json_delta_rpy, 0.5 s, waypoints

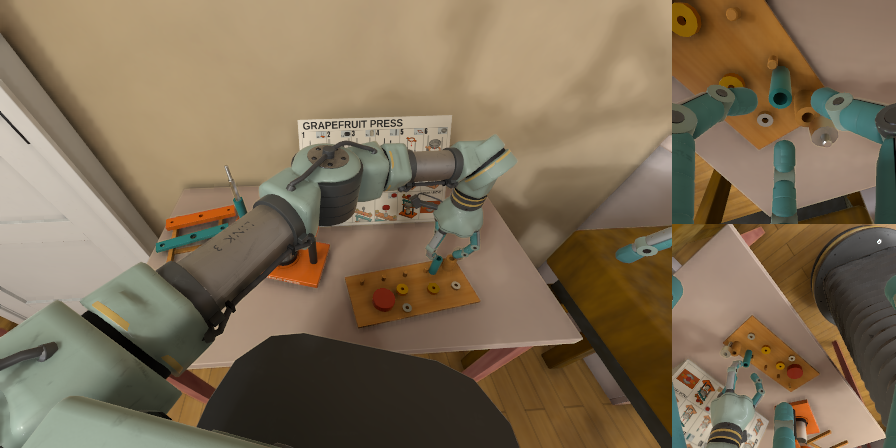R 333 -370 340, 0 0 -100, -64 77 0, 142, tips 0 -82 147, 71 41 147, -71 41 147. L 528 -155 101, 0 0 -100, 96 28 0, 45, tips 0 31 146, 26 -15 146, -27 -15 147. Base. Camera 104 13 599, 67 14 -73, 20 -98 0

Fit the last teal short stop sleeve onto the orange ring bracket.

{"right": {"position": {"x": -0.2, "y": -0.4, "z": 0.0}}, "left": {"position": {"x": -1.9, "y": -0.1, "z": -25.5}, "rotation": {"roll": 0.0, "pitch": 0.0, "yaw": -0.1}, "grip": 0.23, "thumb": {"thumb_x": 0.0, "thumb_y": -7.3, "thumb_z": 0.5}, "index": {"index_x": -5.6, "index_y": 3.2, "index_z": 0.5}, "middle": {"middle_x": 7.0, "middle_y": 3.8, "middle_z": 0.0}}}
